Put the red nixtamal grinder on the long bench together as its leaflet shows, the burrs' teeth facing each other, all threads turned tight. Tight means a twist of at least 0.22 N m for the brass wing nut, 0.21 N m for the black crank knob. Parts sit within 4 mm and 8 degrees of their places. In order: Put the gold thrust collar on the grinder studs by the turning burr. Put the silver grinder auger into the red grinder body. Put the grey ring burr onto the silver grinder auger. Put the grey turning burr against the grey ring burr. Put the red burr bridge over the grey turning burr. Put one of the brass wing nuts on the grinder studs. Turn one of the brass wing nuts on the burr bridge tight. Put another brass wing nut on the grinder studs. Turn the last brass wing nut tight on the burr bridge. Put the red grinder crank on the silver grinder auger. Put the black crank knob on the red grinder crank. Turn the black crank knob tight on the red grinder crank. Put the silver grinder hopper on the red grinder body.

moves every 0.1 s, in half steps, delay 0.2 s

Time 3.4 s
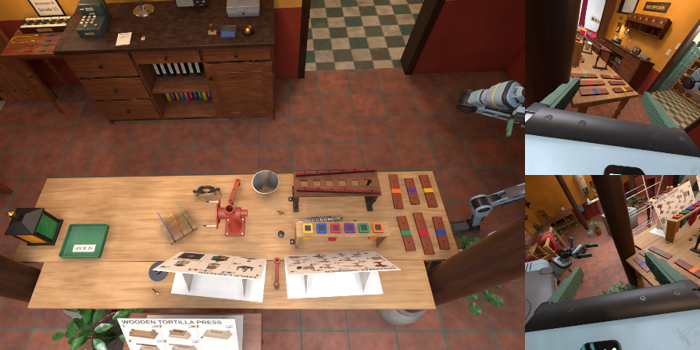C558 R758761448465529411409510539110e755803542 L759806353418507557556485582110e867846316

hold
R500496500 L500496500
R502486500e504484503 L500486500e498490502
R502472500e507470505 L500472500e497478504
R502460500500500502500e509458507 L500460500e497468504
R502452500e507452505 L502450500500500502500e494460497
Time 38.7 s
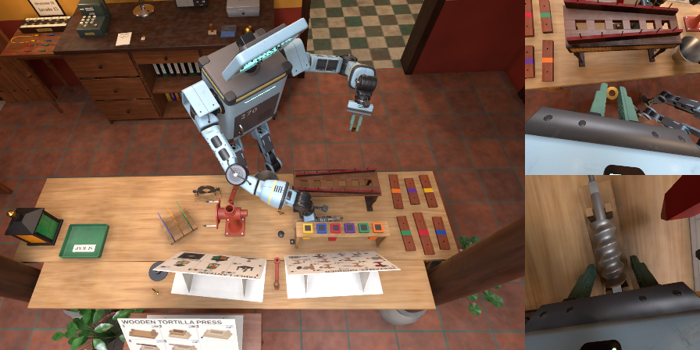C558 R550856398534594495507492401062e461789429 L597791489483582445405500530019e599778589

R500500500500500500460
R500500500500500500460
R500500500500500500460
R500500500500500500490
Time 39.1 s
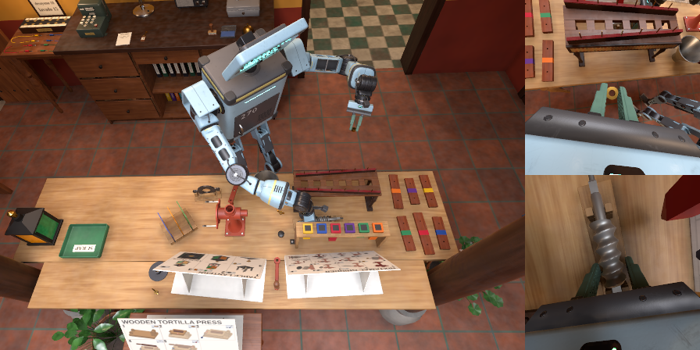C558 R550856398534594495507492401039e461789429 L597791489483582445405500530019e599778589

R500500500500500500490
R500500500500500500490
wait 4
R500488500500504498500
R500474498502506498500
R503454496500508498500
R503442496500510498500
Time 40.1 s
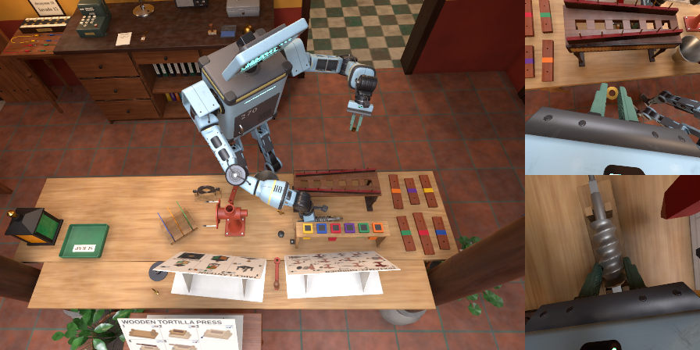C558 R550856398534594495506493400038e460789428 L597791489483582445405500530019e599778589

R500430500500504498500
R500420502500496498500
R501414504500492498500
R500412502500492500500
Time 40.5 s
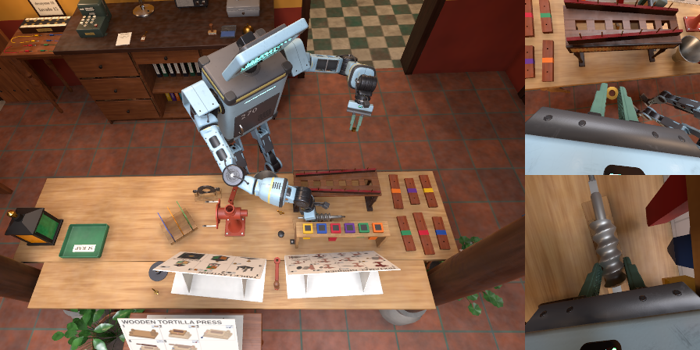C558 R550843398534594494502493400038e458786425 L597791489483582445405500530019e599778589

R500406502500494500500
R500404500e498468488
R500402500500498498500e502466488
R500402502
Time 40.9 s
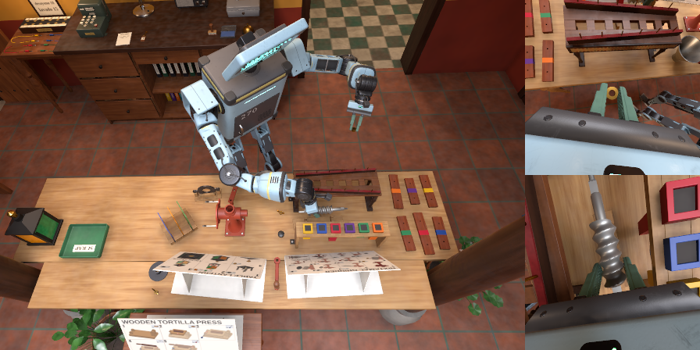C558 R550824398533594495506493400038e457778421 L597791489483582445405500530019e599778589

R500404500
R500412500
R500432500
R500452500
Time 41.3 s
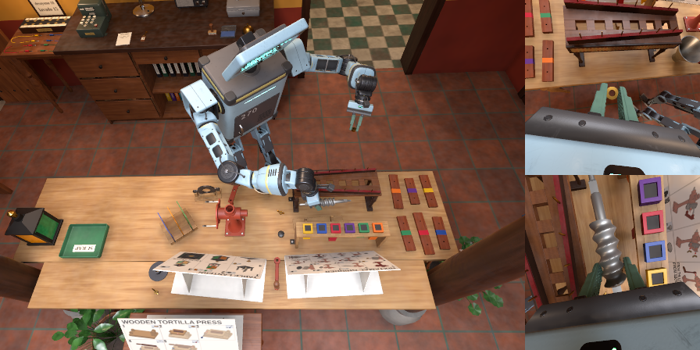C558 R550804398534594496507493401038e458769419 L597791489483582445405500530019e599778589

R500474502
hold
hold
hold
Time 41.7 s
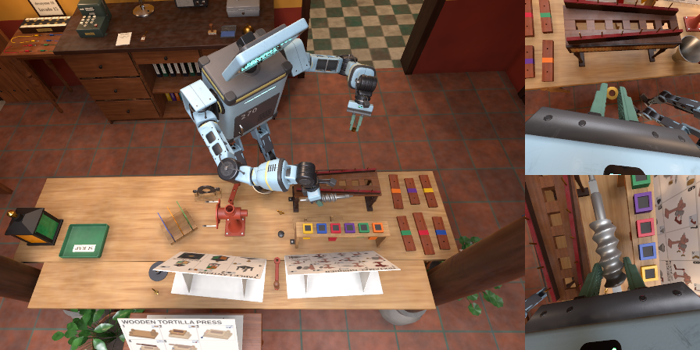C558 R550796398534594496507493400038e459764418 L597791489483582445405500530019e599778589

B500499500
B499497500
B497494500
B495490500
B493486500
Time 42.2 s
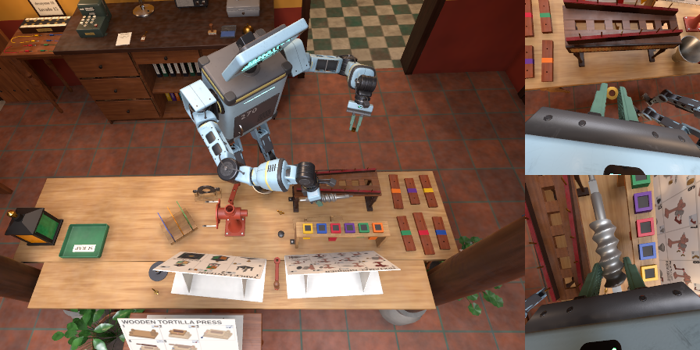C558 R549796398534594496507493400038e458764418 L596791489483582445405500530019e598778589

B491483500
B490480500
B489477500
B488474501
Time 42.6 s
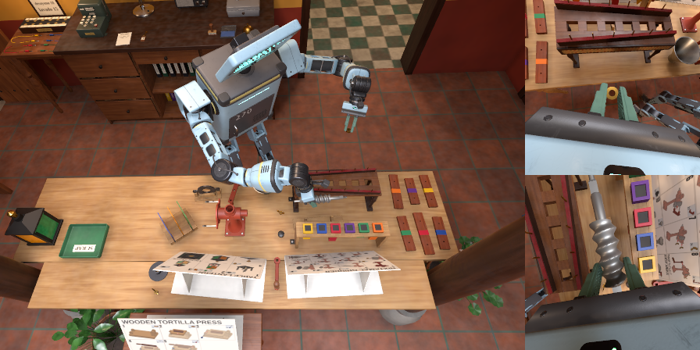C558 R542796397534594496507493400038e452764417 L589791488483582445405500530019e592778588

B487472501
B485469500
B484467500
B483465500
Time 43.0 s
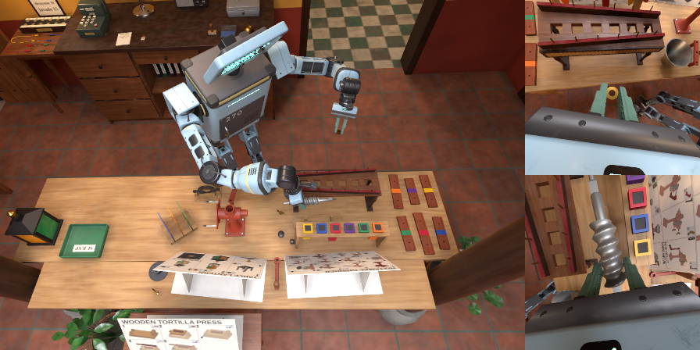C558 R530796395534594496507493401038e441764415 L577791486483582445404500530019e580778586

B483464500
B482463500
B481462501
B481461501
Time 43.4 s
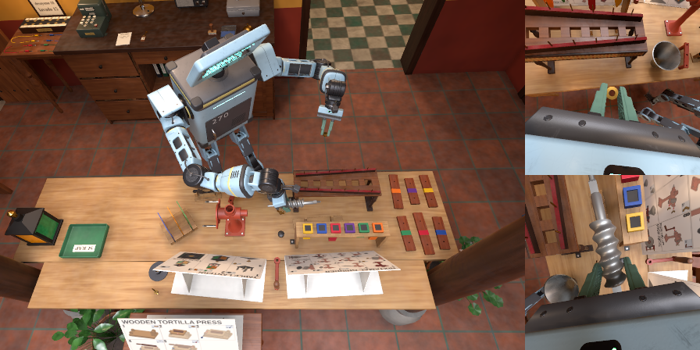C558 R513796392534594496507493401038e424764411 L560791482483582445404500530019e564778582

B481461500
B481461500
B481461500
B481461500
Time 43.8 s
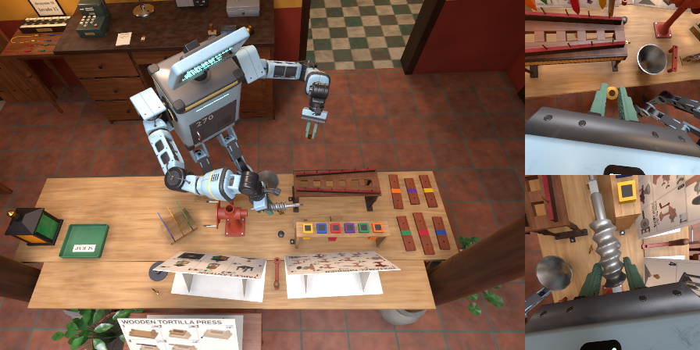C558 R495796388534594496507493401038e406764408 L541791479483582445404500529019e546778579

B482462500
B483464500
B483465501
B484467501
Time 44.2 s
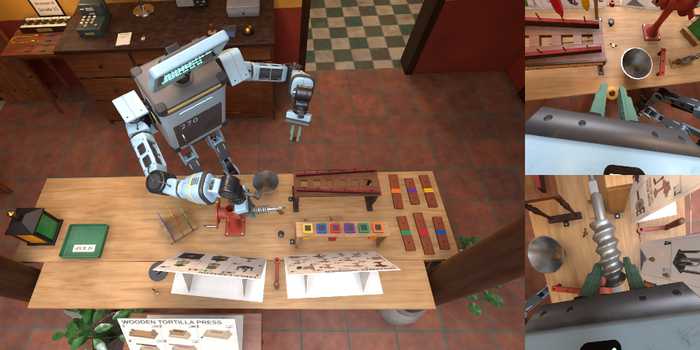C558 R477796385534594496507493401038e388764405 L523791476483582445404500529019e527778576

B485469500
B486471500
B487474500
B489477500
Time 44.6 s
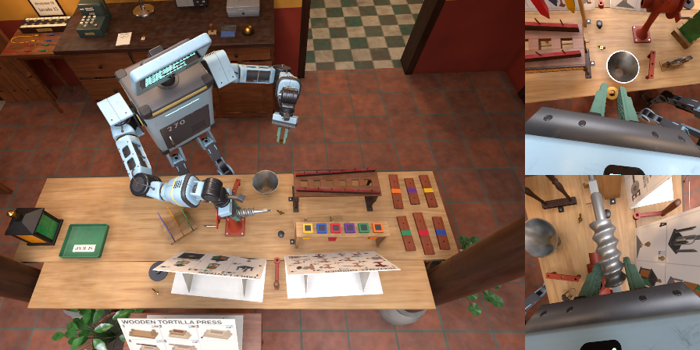C558 R462796382534594496508493401038e373764402 L508791473483582445404500529019e512778573

B490479500
R502496500 B491482500
B493486500
B495489500
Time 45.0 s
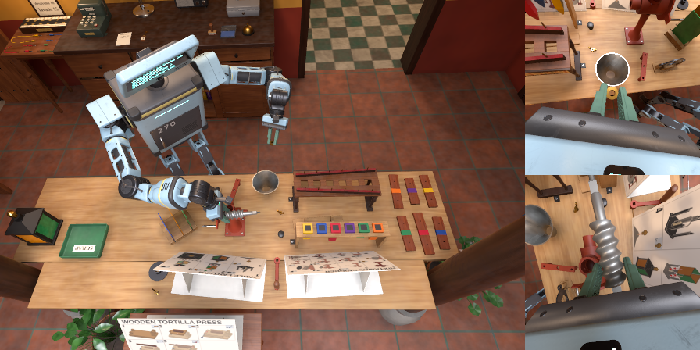C558 R451796380534594496508493401038e361764400 L497791471483582445404500529019e500778571

B497493500
B498496500
hold
hold
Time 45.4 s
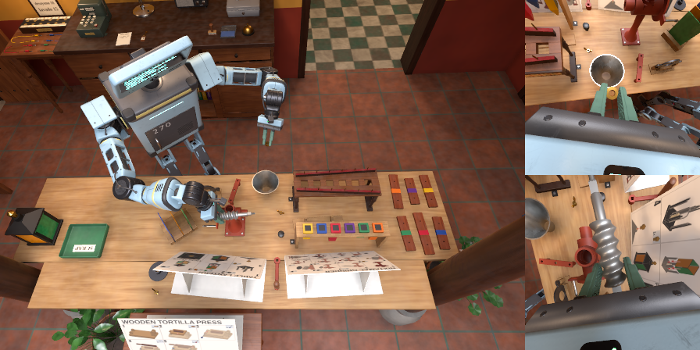C558 R447796379534594496508493401038e356764399 L493791470483582445404500529019e495778570

hold
hold
hold
R479490505
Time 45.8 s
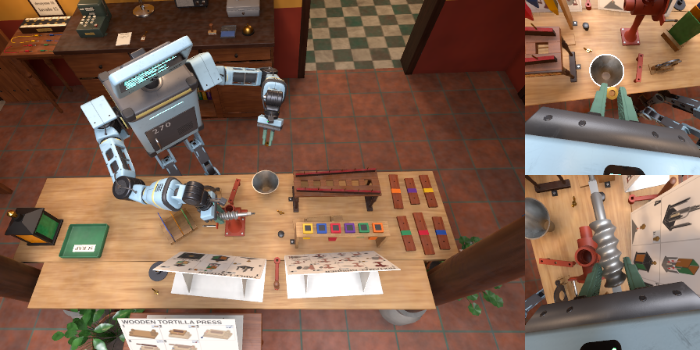C558 R447796379534594496508493401038e355764398 L493791470483582445404500529019e494778570

R458484512500502498500
R435476516502502498500
R420472520504502499500
R410478523504504499500
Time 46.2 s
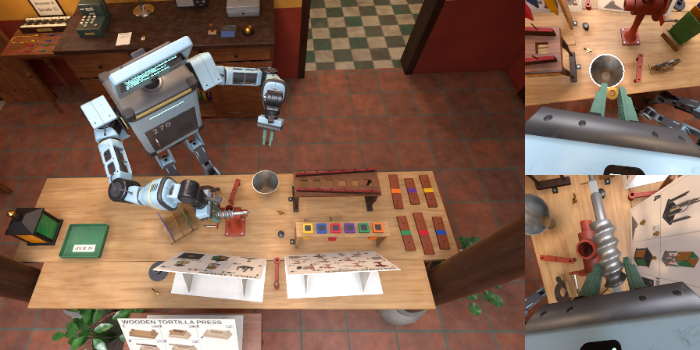C558 R441795381534594496507493400038e351765397 L493791470483582445404500529019e494778570

R405488524504504499500
R403504526504504501500
R405520524504502501500
R410538523504502501500
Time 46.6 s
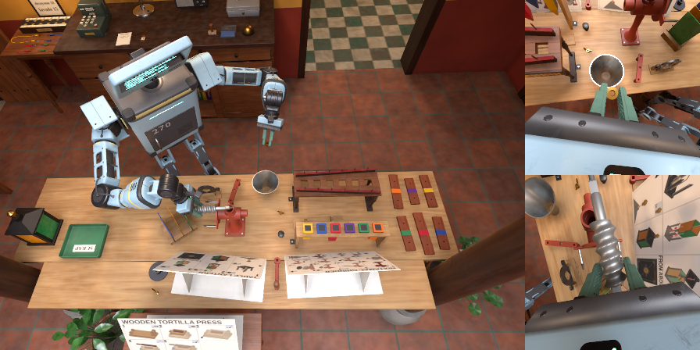C558 R422791386535594497504495400038e334768392 L493791470483582445404500529019e494778570

R416550522504504499500
R422556523504504499500
R426560521504502499500
R443560518
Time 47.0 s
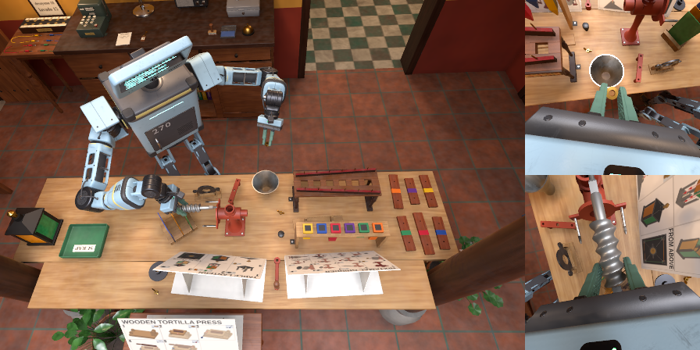C558 R403800391535594499502498400038e314773391 L493791470483582445404500529019e494778570

R464558513502502500500
R493554507
R514550504
R520538501
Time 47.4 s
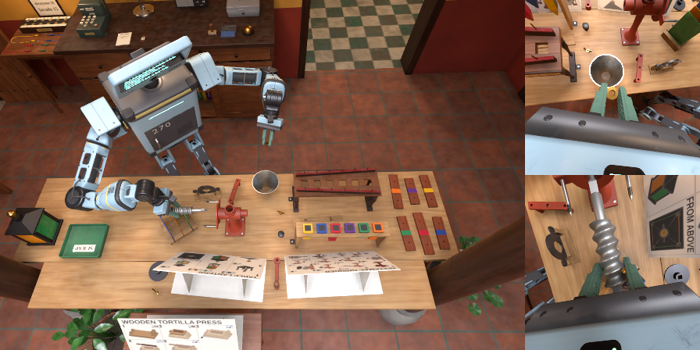C558 R393814394534594500500500400038e299778395 L493791470483582445404500529019e494778570

R514524500
R506510501500500498500
R504502501
R502498500
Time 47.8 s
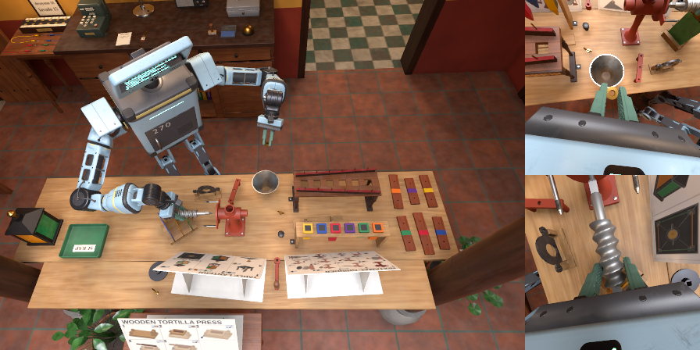C558 R396822394534594500500500400038e301783396 L493791470483582445404500529019e494778570

hold
hold
hold
R508496501494500499500
R520496501488500500500
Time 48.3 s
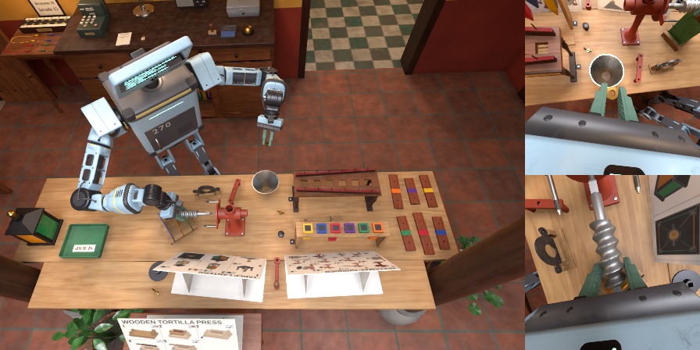C558 R396823394534594500500500400038e302783396 L493791470483582445404500529019e494778570

R544496501490500500500
R562496501
R566496502
R561494501
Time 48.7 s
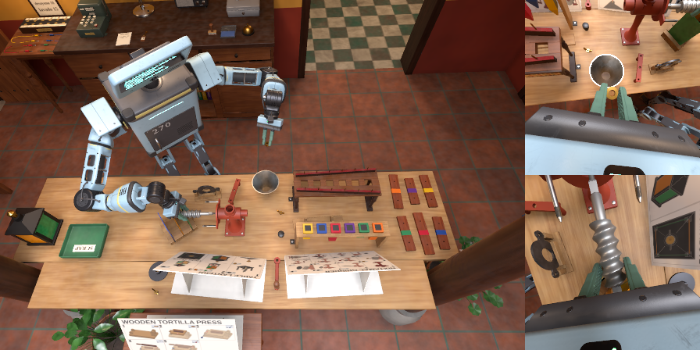C558 R401823394533594495500494400038e307784396 L493791470483582445404500529019e494778570

R546494501
R532494501
R516496500
R504496501
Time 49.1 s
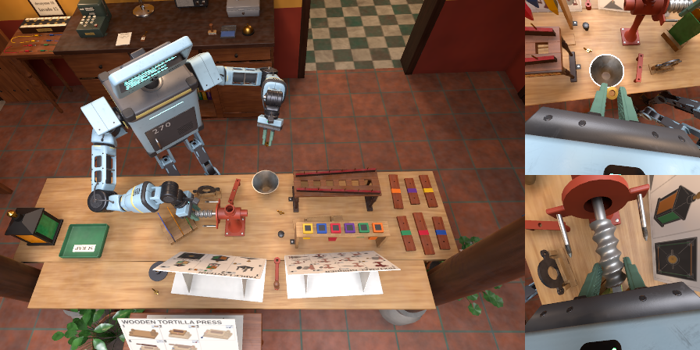C558 R414823394533594495500494400038e320785395 L493791470483582445404500529019e494778570

hold
hold
hold
R504496501
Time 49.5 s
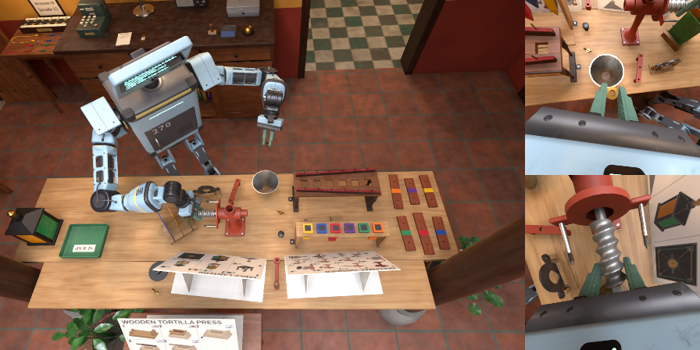C558 R416823394533594494500494400038e322785396 L493791470483582445404500529019e494778570

R508496501498502498500
R512496502
R512496502498500500500
R512496500
